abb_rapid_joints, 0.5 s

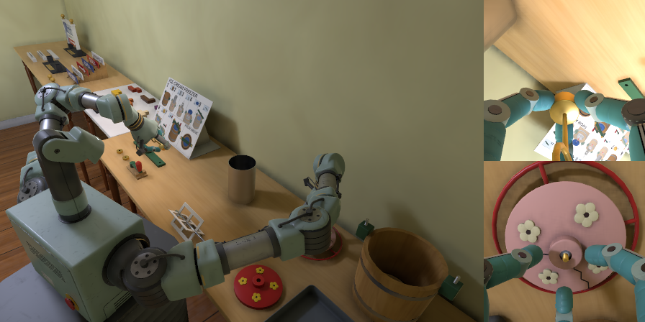R joints 101 43 -103 63 -114 108 -135, 599 -377 89, 0 1 -100, 49 -87 -1, 46, tips 0 -32 146, 27 15 146, -27 15 146. L joints 125 49 -92 132 121 -105 91, 454 192 259, 58 -3 -82, -73 44 -53, 23, tips 0 19 146, 16 -10 146, -17 -10 146. Torso joints 252. Base. Camera -204 -610 869, 69 47 -56, 58 -82 2
T_ROB_R: MoveAbsJ [101.3,42.9,-102.9,63.5,-114.5,107.8,-134.6], vmax, fine, tool0;
T_ROB_R: g_MoveTo 46.0;
T_ROB_R: Set_thumb [0.0,-31.5,146.5];
T_ROB_R: Set_index [26.6,15.2,146.5];
T_ROB_R: Set_middle [-26.9,15.3,146.3];
T_ROB_L: MoveAbsJ [124.5,48.8,-92.1,132.2,120.9,-104.9,90.7], vmax, fine, tool0;
T_ROB_L: g_MoveTo 22.8;
T_ROB_L: Set_thumb [0.0,19.3,146.0];
T_ROB_L: Set_index [16.3,-9.8,146.1];
T_ROB_L: Set_middle [-17.2,-10.1,145.9];
Set_torso [252.2];
Set_base [0.0,0.0,0.0];

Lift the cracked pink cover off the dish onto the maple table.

T_ROB_R: MoveAbsJ [96.3,43.1,-99.0,64.0,-117.1,106.0,-132.8], vmax, fine, tool0;
T_ROB_R: g_MoveTo 36.9;
T_ROB_R: Set_thumb [0.0,-25.9,146.7];
T_ROB_R: Set_index [23.8,13.2,146.7];
T_ROB_R: Set_middle [-23.2,13.6,146.6];
T_ROB_L: MoveAbsJ [124.2,48.9,-92.2,132.6,120.5,-104.8,91.0], vmax, fine, tool0;
T_ROB_L: g_MoveTo 7.9;
T_ROB_L: Set_thumb [0.0,15.4,144.1];
T_ROB_L: Set_index [9.3,-6.6,143.1];
T_ROB_L: Set_middle [-11.2,-7.7,143.4];
Set_torso [255.5];
Set_base [-0.1,-0.2,0.0];
